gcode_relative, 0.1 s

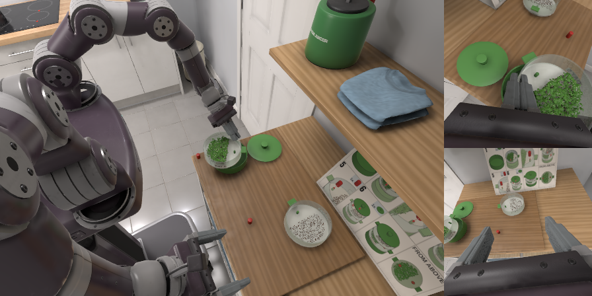R 244 -406 305, 82 -4 -58, -5 -100 1, 94. L 490 1 120, 20 -67 -71, -96 -28 -1, 5. Base. Camera 198 -515 838, 25 55 -80, 88 -47 -5

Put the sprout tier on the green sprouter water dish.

T2 G91 G1 X-1.1 Y9.3 Z-2.4 A0.0 B-0.3 C-1.8 S0.0
